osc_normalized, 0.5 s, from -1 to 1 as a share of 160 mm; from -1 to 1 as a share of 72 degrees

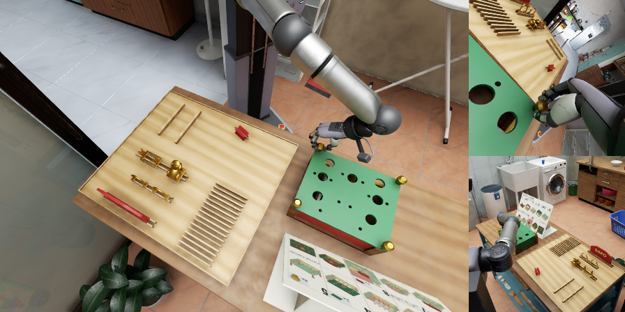R 530 -173 119, -1 0 -100, -85 -52 1, 18, tips 13 22 104, 21 52 106, 6 54 106, -9 36 47. Base. Camera 725 -581 748, -43 23 -88, 51 86 -3

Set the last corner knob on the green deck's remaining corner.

[0.007, 0.000, 0.001, 0.007, 0.000, 0.416, 0.38, -0.027, -0.100, 0.025, 0.013, 0.075, 0.022, 0.001, 0.062, 0.017, 0.000, 0.000, 0.000, 0.000, 0.000, 0.000]
